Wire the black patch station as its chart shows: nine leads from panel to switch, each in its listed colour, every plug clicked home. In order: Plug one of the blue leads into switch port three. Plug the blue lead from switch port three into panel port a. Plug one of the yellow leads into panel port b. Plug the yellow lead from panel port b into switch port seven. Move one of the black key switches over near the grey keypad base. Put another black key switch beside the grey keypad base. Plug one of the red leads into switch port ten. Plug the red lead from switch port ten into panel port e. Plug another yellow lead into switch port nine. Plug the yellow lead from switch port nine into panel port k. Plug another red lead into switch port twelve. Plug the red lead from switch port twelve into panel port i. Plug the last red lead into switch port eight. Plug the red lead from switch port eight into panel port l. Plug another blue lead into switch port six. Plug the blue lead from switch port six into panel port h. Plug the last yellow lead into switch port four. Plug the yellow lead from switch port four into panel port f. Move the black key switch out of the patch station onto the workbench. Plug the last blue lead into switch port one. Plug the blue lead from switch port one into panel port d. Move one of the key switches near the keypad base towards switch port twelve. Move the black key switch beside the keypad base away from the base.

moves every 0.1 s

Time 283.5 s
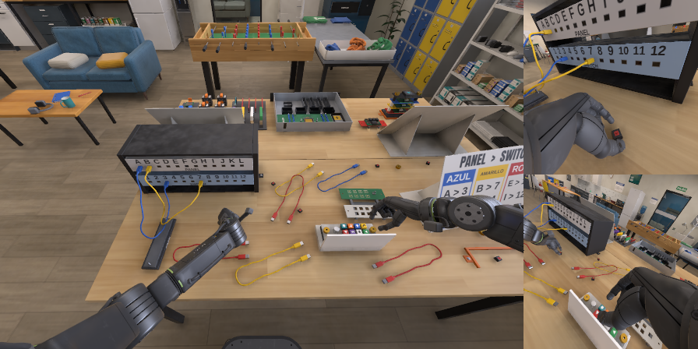C549 R583628321467594489468500595012t513522605i513557606m505536562r492534556l482533550e632556242 L477681357532585543580500440018t512482605i513439605m505463562r492466555l482467550e438622265 E500548

hold
hold
L499501499
Lt500496500i500503500
Lt500494500i500505500
L499500499t500494500i500505500
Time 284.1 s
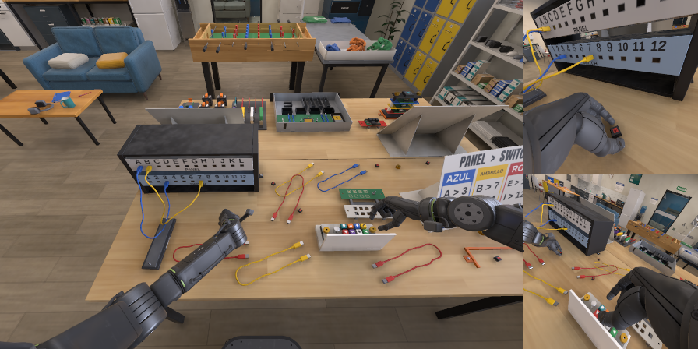C549 R583628321467594489468500595012t513522605i513557606m505536562r492534556l482533550e632556242 L477682357532585543580500440014t513479605i513443606m505463562r492466555l482467550e439623266 E500548

Lt500494500i500505500
Lt499495500i500505500
Lt499495500i500505500
Lt499495500i500506500
Lt499494500i500506500
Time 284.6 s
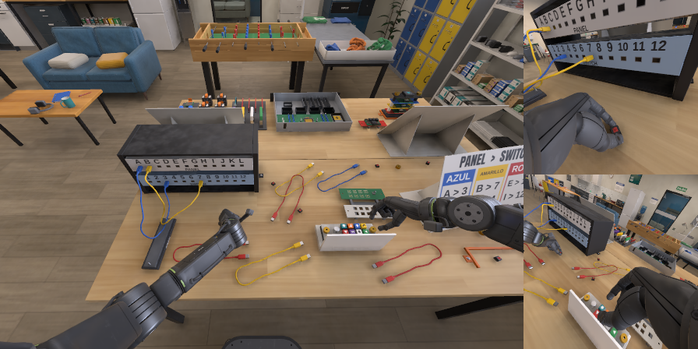C549 R583628321467594489468500595012t513522605i513557606m505536562r492534556l482533550e632556242 L477682357532585543580500440005t514474605i513449606m505463562r492466555l482467550e439623266 E500548

Lt499496499i500503499
Lt499492497i501507497m500500499r500500499l500500499
Lt500489496i502510496m500500497r500500497l501500498
Li502509497
Lt500489497i501510497m500500497l501500498
Lm500500497r500500498l500500498
Lt500490497i501509497r500500498l500500498
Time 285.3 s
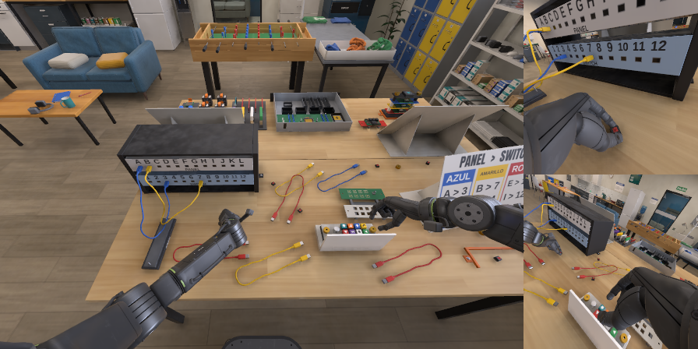C549 R583628321467594489468500595012t513522605i513557606m505536562r492534556l482533550e632556242 L477682357532585543580500440003t513472605i513450605m505463558r492466552l483467547e439623266 E500548

Lt500489497m500500497r500500498l500500498
Lr500500498l500500498
Lm500500498r500500498
L499499499m500500498r500500498l500499498
L499493499
L499484499
L499472499t501493498i501507498m500500499r499499499l500499500
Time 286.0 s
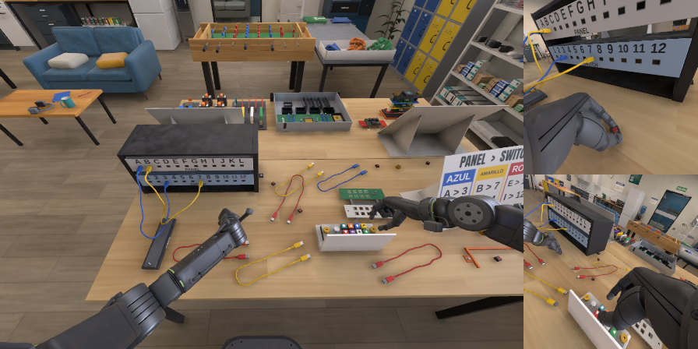C549 R583628321467594489468500595012t513522605i513557606m505536562r492534556l482533550e632556242 L477680357532585543580500440003t513472605i513450605m505463554r492466549l482466543e439623265 E500548

L499463499t501495499i501505499m500500501r499498500l500499501e486497501
L496454497m500500502r500499501
L490449494t500493498i501507498l500500502
L478453487500499500500i501508498r500500501
L466462480500498500500t501491497i501509497l500501500
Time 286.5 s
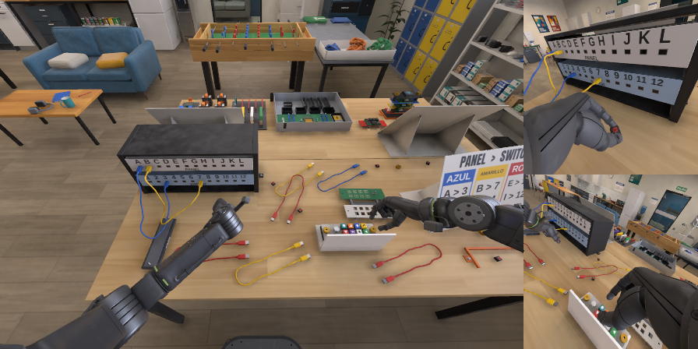C549 R583628321467594489468500595012t513522605i513557606m505536562r492534556l482533550e632556242 L474661355532585543581500441003t513472605i513450606m505463556r492465549l482466545e430621264 E500548

L456476474500497500500t501491497i501510497m500500499r500499499l500500499e460494478
L451487470500496500500t501490497m500500498r500499498e458491473
L449494469500496500500l500499499e458489470
L448498468500496500500m500500498l500499499e459486468
L447500469500496500500i502510496r500500499e459483467
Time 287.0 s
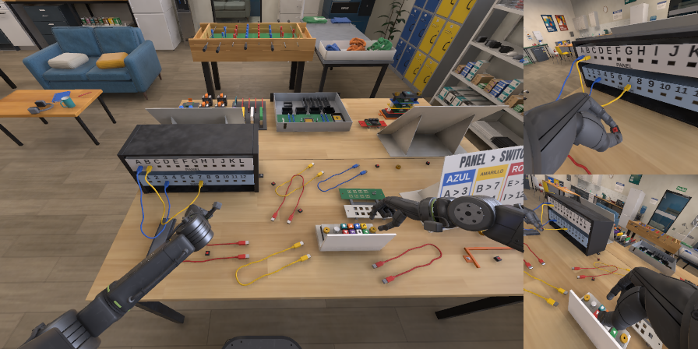C549 R583628321467594489468500595012t513522605i513557606m505536562r492534556l482533550e632556242 L454655343529585544584500445003t513472605i513450606m505463554r492464548l482465544e412618252 E500548

L448500469500496500500e461479468
L448500469500496500500e462476468
L448500469500495500500e463472469
L448500469500495500500e464468471
L448500469500496501500e466463473
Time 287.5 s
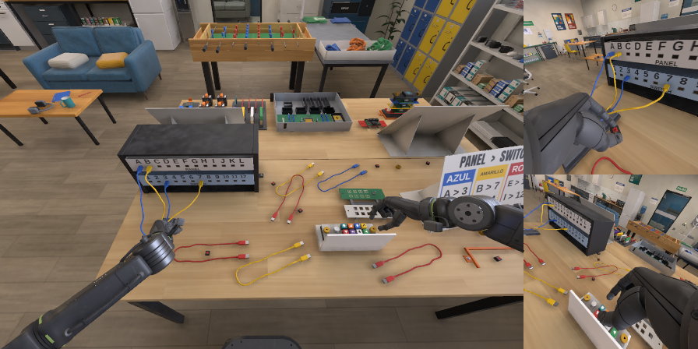C549 R583628321467594489468500595012t513522605i513557606m505536562r492534556l482533550e632556242 L431655330527585546587500451003t513472605i514450605m505463553r492464547l481465543e395606238 E500548

L448500469500496501500e467460475
L448500469500496500500t502491498i501508498e469456477
L448500469500496500500t502492498i501507498e472453481
L448500468500496500500t502491497i501509497m500500501e475450486
L448500468500495501500t501492498i501508498r500500501l501501500
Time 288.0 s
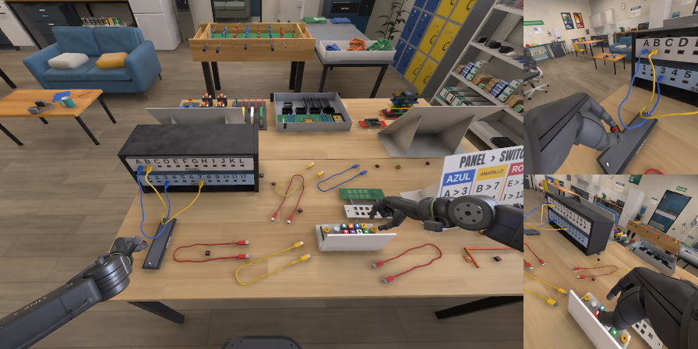C549 R583628321467594489468500595012t513522605i513557606m505536562r492534556l482533550e632556243 L408655316524584548590500456003t514472605i513450606m505463553r492464547l481465543e381586228 E500548

L450501469t500493498i501507498m500500502l501501501e485458487
L451504470500496500500t500492498i501508498e495475475
L452510471500496500500i501509497e506495461
L455521472500496501500t500491497i501510496e517518457
L462533475500496501500t501490497i502511496m500500499r500500499l500499499e521529466
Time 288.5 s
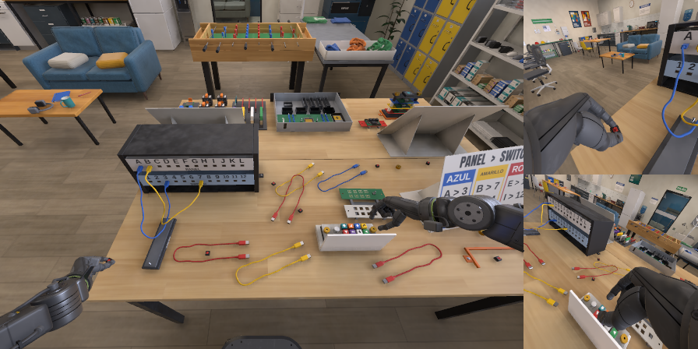C549 R583628321468594489468500595012t513522605i513557606m505536562r492534556l482533550e632556242 L387658304522584549592500461003t514472605i513450606m505463555r492464548l482466544e380577216 E500548

L475542483i502510497
L488546491m500500498
L497543497t500490497
L500538499
L501529499
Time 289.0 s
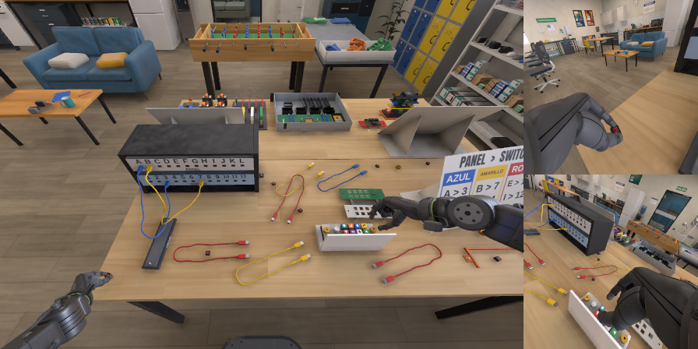C549 R583628321468594489468500595012t513522605i513557606m505536562r492534556l482533550e632556243 L380677300520584550593500463003t514472605i514450606m505463553r492464548l482465543e390593211 E500548

L501521499t501492498i501508498
L501511499t500497499i500503499
Lt500501500i500499500
Lt500501500
Lt500502500i500498500
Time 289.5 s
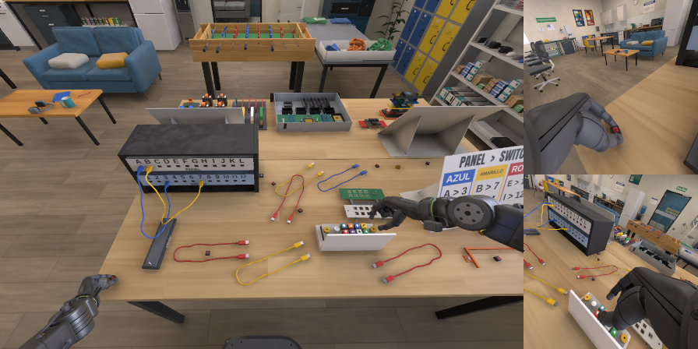C549 R583628321468594489468500595012t513522605i513557606m505536562r492534556l482533550e632556243 L380682300520585550593500463006t514474605i514448606m505463553r492464548l482465543e393598212 E500548

Lt500502500i500498500
Lt500506500i499494500m500500502r500500501l500501501
Lt499508500i499491500m500502503r500501504
Lt499508499i499493499m500501506r500501503l501502503
Lt499504499m500501506r500502503l500501505
Lm500500505r500502503l500501504
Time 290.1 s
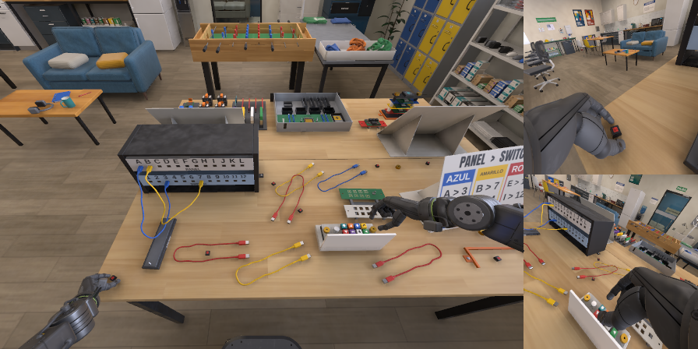C549 R583628321468594489468500595012t513522605i513557606m505536562r492534556l482533550e632556243 L380682300520585550593500463018t513482604i513440605m505464558r492466551l482467546e393598212 E500548

Lm500499504l500500503
Lr500500502
Ll500500501
Lr500500501
Lr500500501
Lr500499501
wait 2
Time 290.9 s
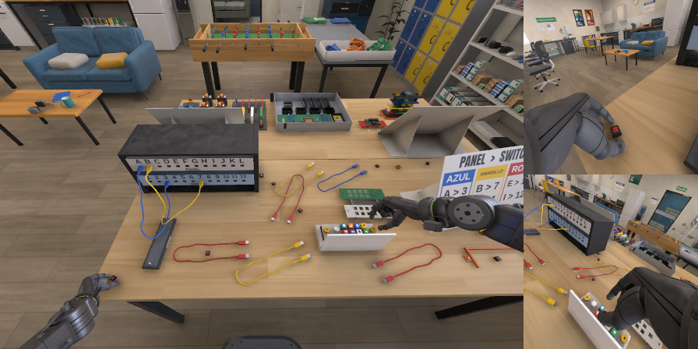C549 R583628321468594489468500595012t513522605i513557606m505536562r492534556l482533550e632556243 L380682300520585550593500463019t513483604i513439605m505463562r492466555l482467550e393598212 E500548

L500496499e495495502
L500492499
L500485500
L500479500
L499470499
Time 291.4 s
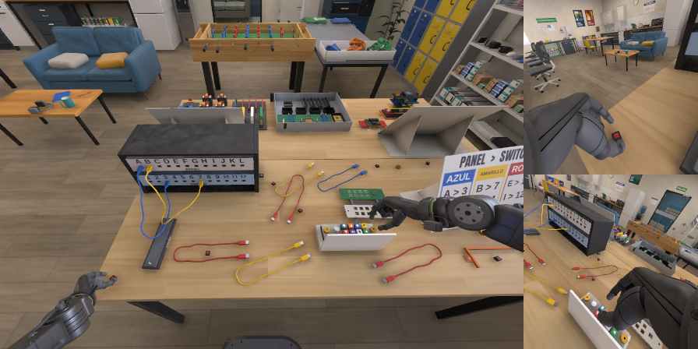C549 R583628321468594489468500595012t513522605i513557606m505536562r492534556l482533550e632556243 L380677300520585550593500463019t513483604i513439605m505463562r492466555l482467550e390594212 E500548

L499463499
L500457499
L500457501500499500500e486468495
L500473508500496500500e493487502
L503493515500492500500
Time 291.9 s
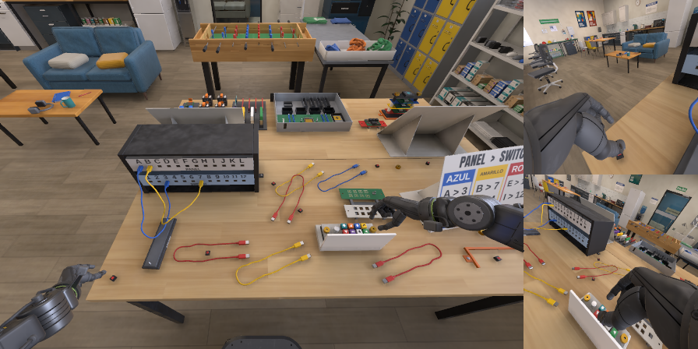C549 R583628321468594489468500595012t513522605i513557606m505536562r492534556l482533550e632556243 L380662301518585550594500465019t513483604i513439605m505463562r492466555l482467550e383581211 E500548

L521507519500489500500
L543511518500489500500e520543511
L560510516500491500500e528549510
L567508514500492500500e534551510
L568507513500493500500e540551511
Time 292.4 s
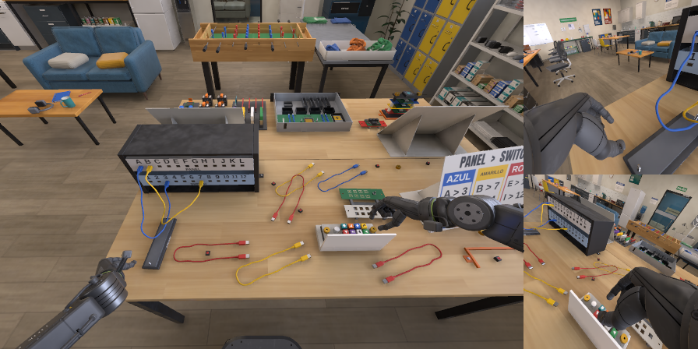C549 R583628321468594489468500595012t513522605i513557606m505536562r492534556l482533550e632556243 L400666309510585552598500480019t513483604i513439605m505463562r492466555l482467550e393599215 E500548

L568507512501493499500
L569506511501494499500e559550507
L568505510501495499500e573549502
L567504508500496500500e583543498
L564504506500496500500e585533498
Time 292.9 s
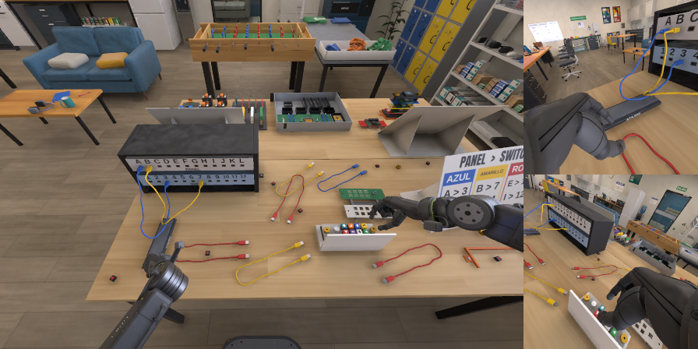C549 R583628321468594489468500595012t513522605i513557606m505536562r492534556l482533550e632556242 L430669314506585553599500489019t513483604i513439605m505463562r492466555l482467550e420621218 E500548

L560503504500497500500e571522502
L554503503500497500500e555513506
L545502503e545508506
L537502503501498499500e542505504
L530502502e535503502
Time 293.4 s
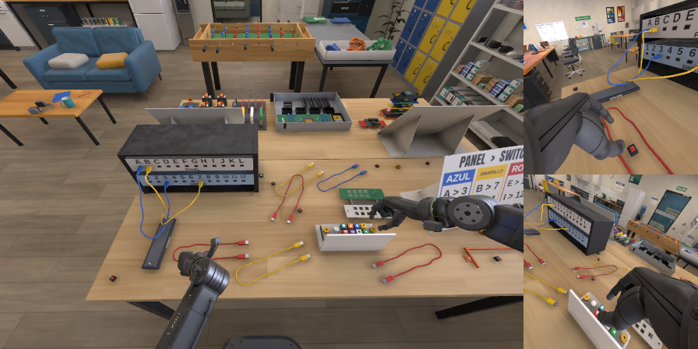C549 R583628321468594489468500595012t513522605i513557606m505536562r492534556l482533550e632556242 L451670315504585553600500493019t513483604i513439605m505463562r492466555l482467550e445628219 E500548

L524501501e530501501
L515501500500499500500e520500501
hold
L501500499500500500500
hold
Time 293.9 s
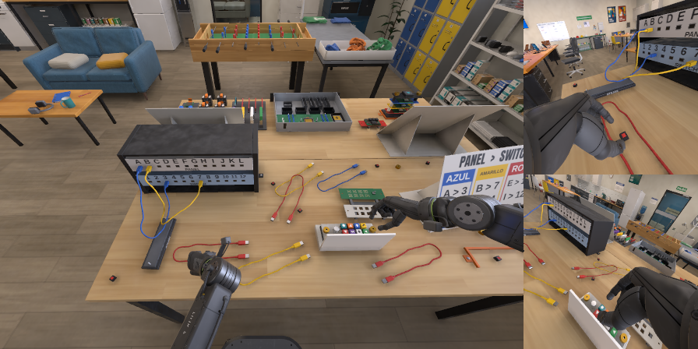C549 R582628321467594489468500595012t513522605i513557606m505536562r492534556l482533550e631556242 L456670316503585553600500493019t513483604i513439605m505463562r492466555l482467550e453628220 E500548

hold
L497506502503499500500
L495512505506497499500
L493518509509495499500
L493521509510495499500
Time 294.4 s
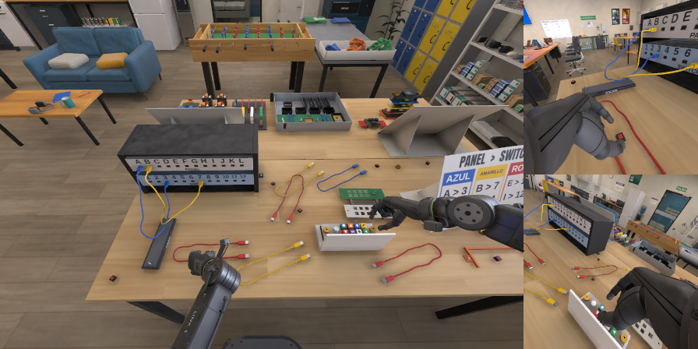C549 R583628321467594489468500595012t513522605i513557606m505536562r492534556l482533550e631556243 L455674318502581559600500497019t513483604i513439605m505463562r492466555l482467550e453628221 E500548

L495522507508496500500
L496521504506497500500
L497517502
L498512500
L499507499
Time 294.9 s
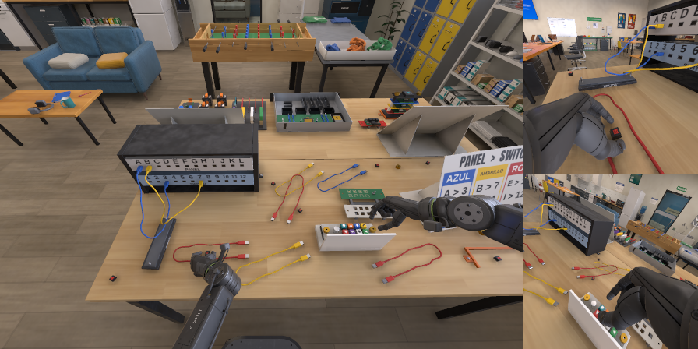C549 R583628321467594489468500595012t513522605i513557606m505536562r492534556l482533550e632556242 L454682320500576565600500501019t513483604i513439605m505463562r492466555l482467550e454629224 E500548

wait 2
Lt500498500i500502500
Lt500496500i500504500
hold
Li500504500
Lt500497500i500504500
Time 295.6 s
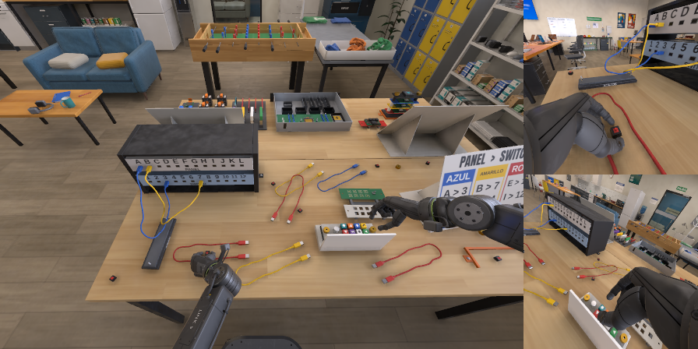C549 R583628321467594489468500595012t513522605i513557606m505536562r492534556l482533550e632556242 L454683320500576565600500501014t513479604i513442605m505463562r492466555l482467550e454629224 E500548

Li500504500
Lt500497500i500504500
Lt499497500i500504500
Li500504500
Lt500497500i501505500
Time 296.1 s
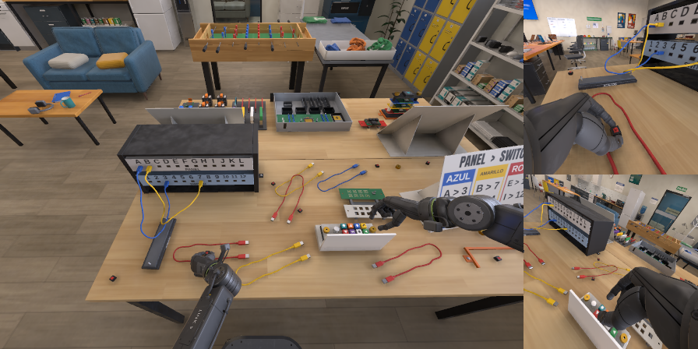C549 R583628321467594489468500595012t513522605i513557606m505536562r492534556l482533550e632556243 L454683320500576565600500501007t513475604i513448605m505463562r492466555l482467550e454629224 E500548

Lt500497500i501505500
Lt500501500i500502500
Lt500496499i500504498m500500499
Lt500493498i501507497m500500497r500500497l501500498
Lt500492498
Lt500492498m500500497
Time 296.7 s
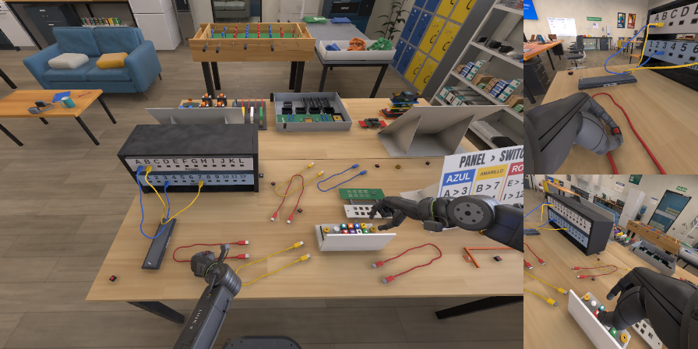C549 R583628321467594489468500595012t513522605i513557606m505536562r492534556l482533550e632556242 L454683320500576565600500501005t513475604i513452605m506463560r492466553l482467548e454629224 E500548

Lt500495499i500503499m500500497r500500498l500500498
Lt500496499r499500498
Lm500500498r499499498
Ll500499499
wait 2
L499493499
L499485499
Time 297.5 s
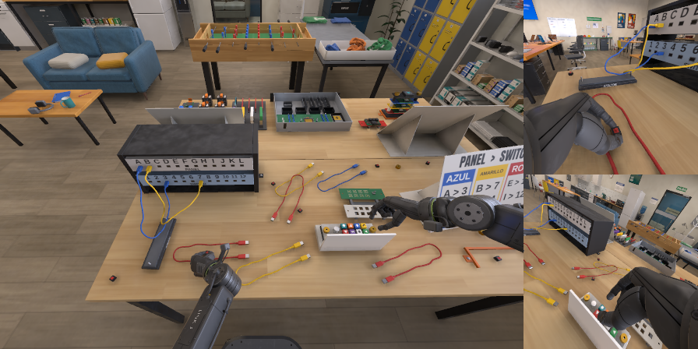C549 R583628321467594489468500595012t513522605i513557606m505536562r492534556l482533550e632556242 L454681320500576565600500501005t513474604i513451605m506463557r491465550l482466546e454629224 E500548

L499473499
L496465498e497498492
L484461494e489498487
L470464490t501495499e480497483
L456473485t501494499i501505499e472495479
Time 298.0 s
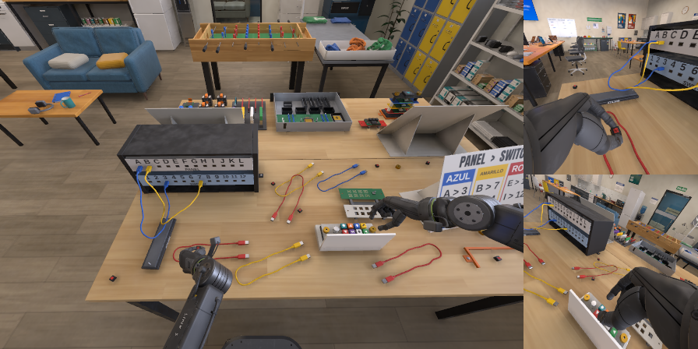C549 R582628321467594489468500595012t513522605i513557606m505536562r492534556l482533550e631556242 L447667318500577564600500501005t513474604i513451605m506463557r491465550l482466546e450628219 E500548

L447483482t501493498m500500499r500500499l500500499
L443492481t500492498i501507498m500500498
L442497481t500496499i500504499
L442499481t500497499m499500500e462486479
L442499481m500500501r500500501l501500501e461484480
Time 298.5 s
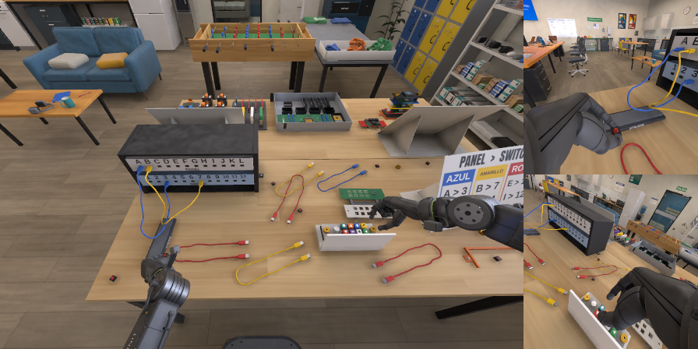C549 R583628321467594489468500595012t513522605i513557606m505536562r492534556l482533550e632556243 L423664310500576565600500500005t513474604i513451605m505463555r491465549l482466545e436623209 E500548

L442500480m500500502e462482481
L442501480e466480482
L443506480e469480485
L445512482
L456523485
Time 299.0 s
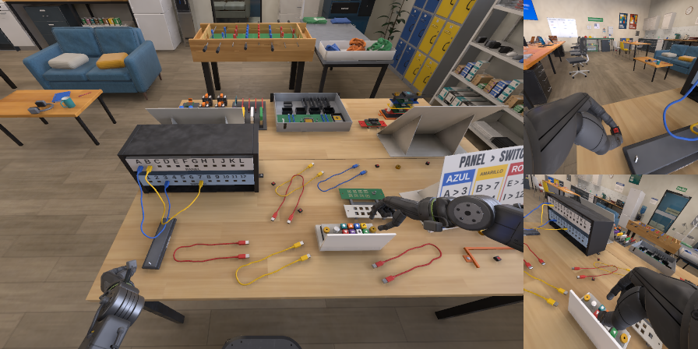C549 R583628321467594489468500595012t513522605i513557606m505536562r492534556l482533550e632556243 L399667302500576565600500500005t513474604i513451605m505463557r491465550l482466546e421615202 E500548

L468531489t501496499
L482535493t501495499i501505498
L492533497t501494499i501506498m500500499e506508509
L499527499t500493498i501507498r500500499l500500499
L500521499t501494499i501505499
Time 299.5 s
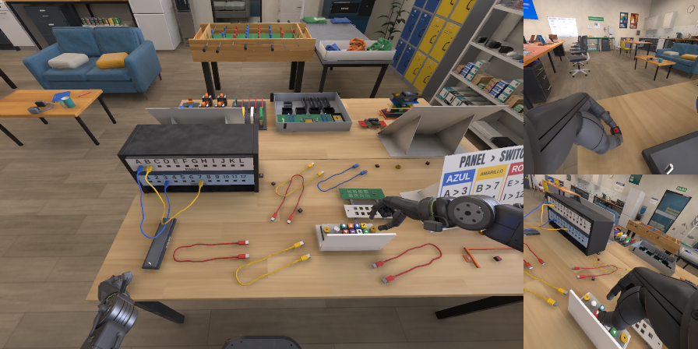C549 R583628321468594489468500595012t513522605i513557606m505536562r492534556l482533550e632556243 L393680300500576565600500500004t513474604i513451605m505463556r491465550l482466545e421616204 E500548

L501512499t500498499i500502499
Lt500501500i500499500m500500501r500500501l500500501
L500501499t500502500i500499500r500500501
Lt500502500i500498500
Lt500503500i500497500
Lt500506500i499492500m500500501r500500501
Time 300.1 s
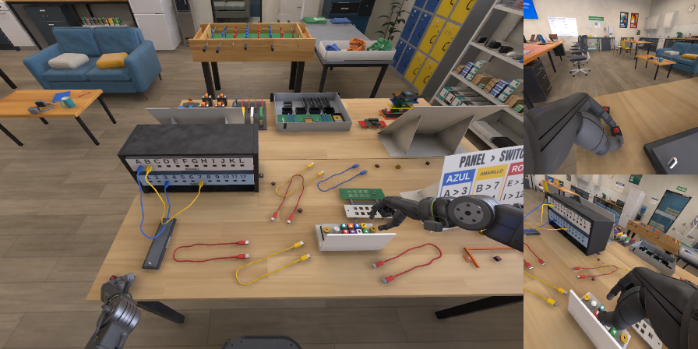C549 R583628321468594489468500595012t513522605i513557606m505536562r492534556l482533550e632556243 L393683300500576565600500500008t513477604i513449605m506463557r492465550l482466546e422617205 E500548

Lt500507500i500491500m500500502r500500502l501501502
Lt499507500i499493500r500500503
Lt500503500i500495500m500500502r500500502l501501502
Li500498500m500500502r500500502l500500501
Li500499500l500500501
Lt500498500m500501503l500500502
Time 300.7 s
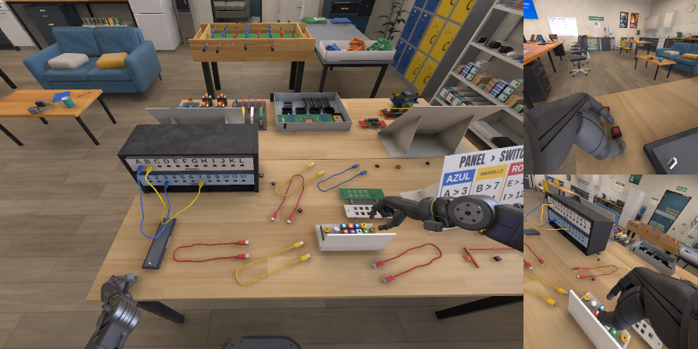C549 R583628321468594489468500595012t513522605i513557606m505536562r492534556l482533550e632556243 L393683300500576565600500500019t513483604i513439605m506464562r492465554l482467550e422617205 E500548

Lr500500501
Lt500496500i500504500m500500501r500501501
Lt500492499i501508499m500500498r500501499l500500498
Lt500491498i501509498m500500497r500500498l501500498
Lt499503500i499497500m500500501r500500501l500500501
R498500500t500498500i500501500
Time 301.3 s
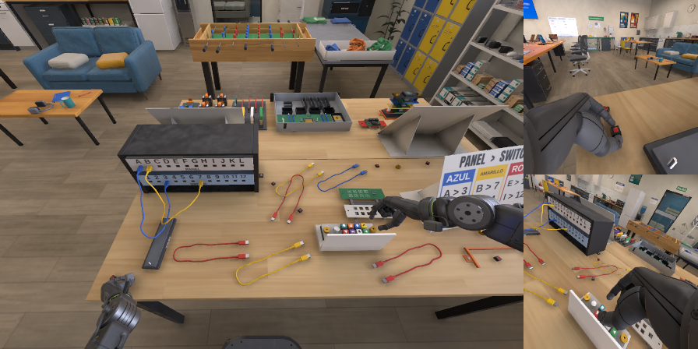C549 R583628321468594489468500595012t513522605i513557606m505536562r492534556l482533550e632556243 L393683300500576565600500500011t513478603i513444605m506464561r492466554l482467549e422617205 E500548

R490503501499502502500t500496500i500503500 L499496499l500500501
R481507504498505505500 L499491499t500503501
R469512507498508508500 L499485499i500499500
R460515509497511511500 L499480499
R452519511497513513500 L499471500e488489492
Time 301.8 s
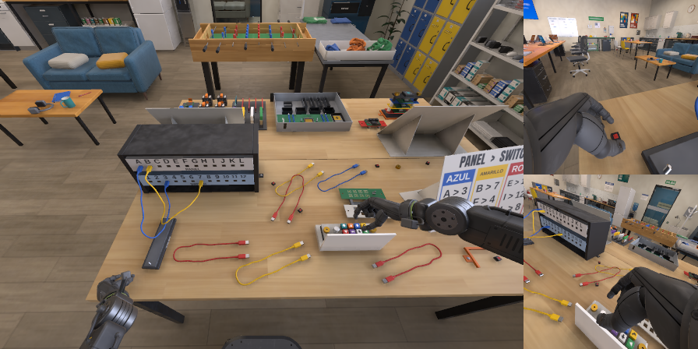C549 R571633324457590490478500597017t513518605i513560606m505537563r492534556l482533550e631561248 L393677300500576565600500500018t512483605i512439605m506464563r492466556l482467550e421616203 E500548

R448520511498514514500 L499463500e485487490
R448520511499514514500 L500457499e483485489
R452518510499513514500 L502455501500501500500e484486491
R459515508499512512500 L512461512500505500500e486492501
R468512507500510510500 L524469525500509500500e488500513
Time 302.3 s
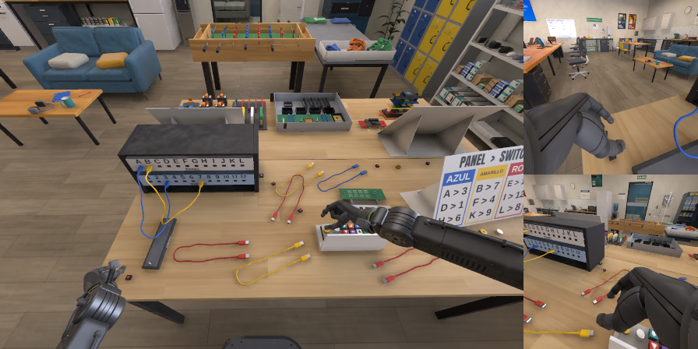C549 R550641329439579497496500600017t513518605i513560606m505537563r492534556l482533550e626576257 L395659303502577564600500497018t512482605i512439605m506464563r492466556l482467550e415610200 E500548

R480508504500507506500 L535474536501512500500e489507524
L540475541501514500500e490509530
L541475542500514500500e491510534
L539475540500514500500e492510536
L536477536500513500500e494509535
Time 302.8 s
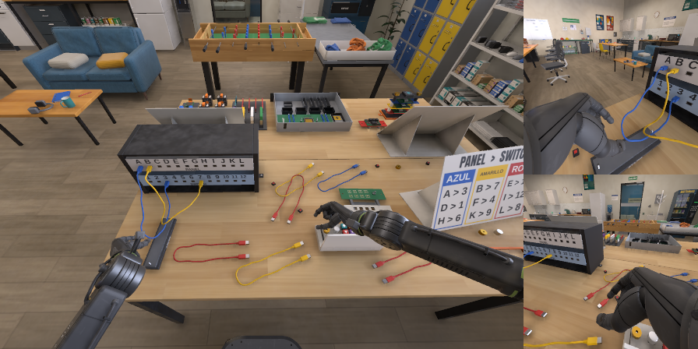C549 R546642330436577500501500600017t513518605i513560606m505537563r492534556l482533550e623582257 L413649320514577563598500478019t512482605i512439605m506464563r492466556l482467550e411614212 E500548

L532480532500512500500e496508533
L528483527500510499500e498506529
L523486523501509499500
L514491514
L506495506
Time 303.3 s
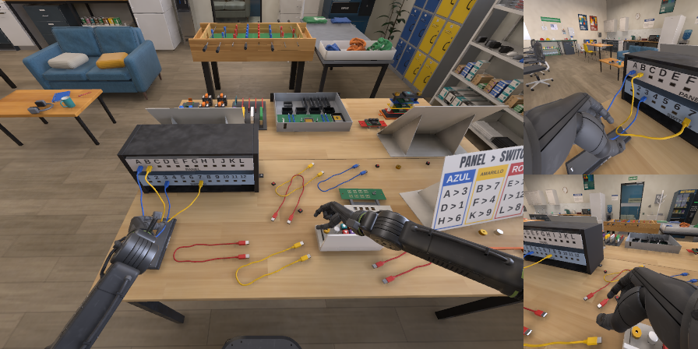C549 R547642330436577500501500600017t513518605i513560606m505537563r492534556l482533550e623582256 L423643331522576561594500466018t512482605i512439605m506464563r492466556l482467550e410617224 E500548

L501498500500501500500
L500499499
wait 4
R500500499
hold
hold
